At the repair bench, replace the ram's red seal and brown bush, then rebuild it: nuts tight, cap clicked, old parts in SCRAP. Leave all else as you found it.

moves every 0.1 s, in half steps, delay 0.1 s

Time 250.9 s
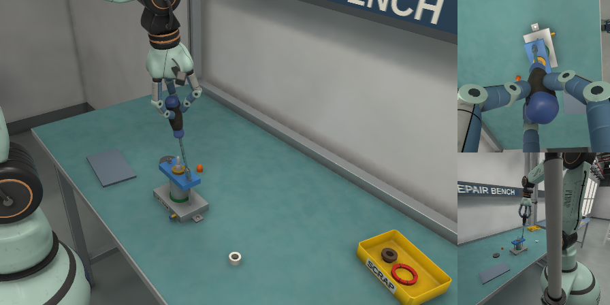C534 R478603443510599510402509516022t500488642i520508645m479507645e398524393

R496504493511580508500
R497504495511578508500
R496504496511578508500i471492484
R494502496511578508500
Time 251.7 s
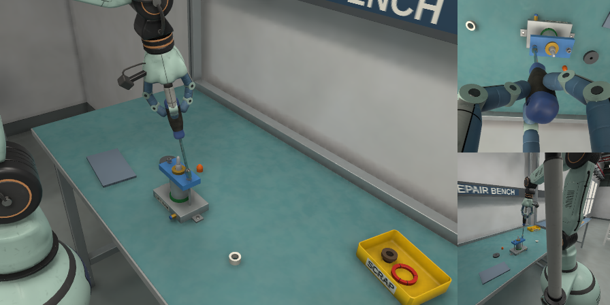C534 R476604441513598513484489598022t500488642i521508645m479507645e394525391

R497500504509578509500
R498500505509578509500m530494484
R502500508507578510500
R506500513505578511500i471493484
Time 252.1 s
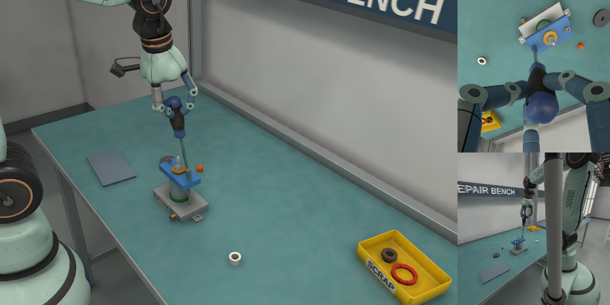C534 R476604442513598512541483590022t500488642i521508645m479508645e394525391

R508498516504578512500t500505498
R511498517500580513500
R513500518500578513500
R516500519497578513500i472493485
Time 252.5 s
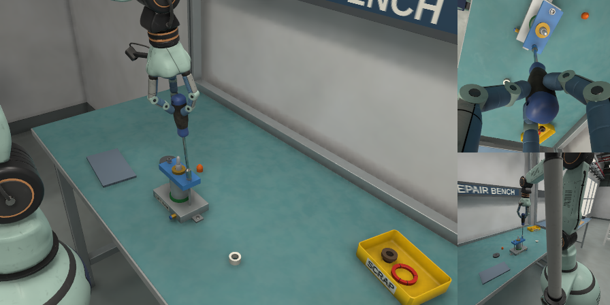C534 R477604445509599507585489551022t500488642i521508645m479508645e399524393

R515500517496582511500t500504498m529495485
R512500516496590506500
R510502515497602504500
R506502513499608503500i472494485
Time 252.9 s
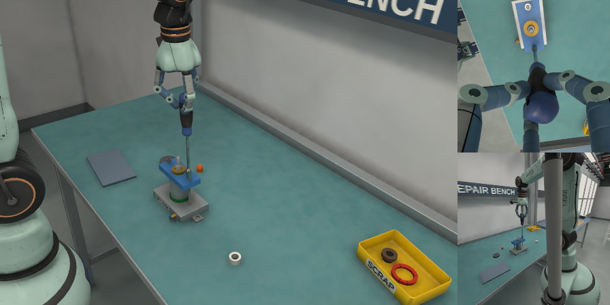C534 R480604449504600501599496489022t500488642i521508645m479508645e407525398

R505502511500608500500
R506502508499608498500
R507502505499608498500
R509502505500608500500
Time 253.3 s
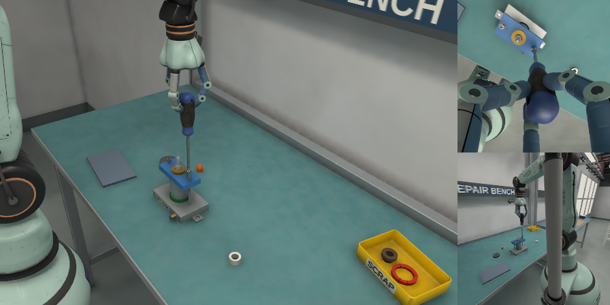C534 R481604451503600497560496420022t500488642i521509645m479508645e411525401

R511502504500606500500
R512502501499608498500
R511502499499608498500
R509500496500608500500
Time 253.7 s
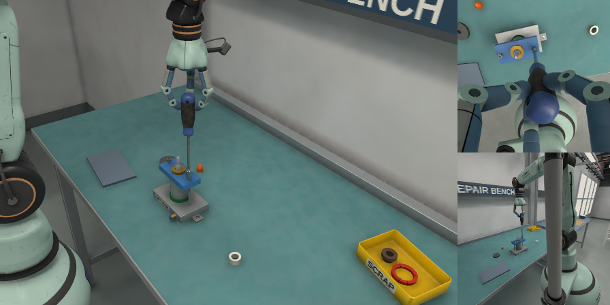C534 R484604452500600497485497401022t500488642i521509645m479508645e414526403

R508500494500602500500
R505500497500564500500i471494485
hold
R500500500497504499500
